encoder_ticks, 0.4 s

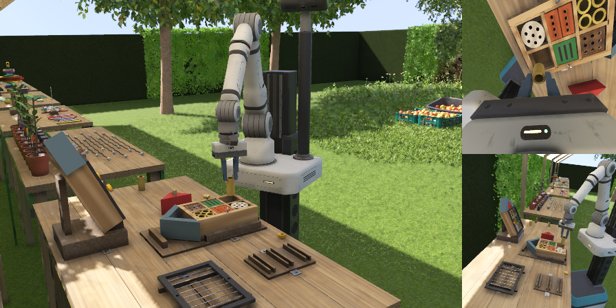R joints -15 13 130 1 37 -34, 423 100 152, 0 1 -100, 75 -66 -1, 26. Torso joints 496. Base. Camera 1599 877 594, -81 -53 -25, -54 84 -2
1876,2192,3532,2057,2469,1659,26,496,0,0,2048

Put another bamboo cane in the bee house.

1877,2213,3539,2057,2442,1657,0,496,0,0,2048
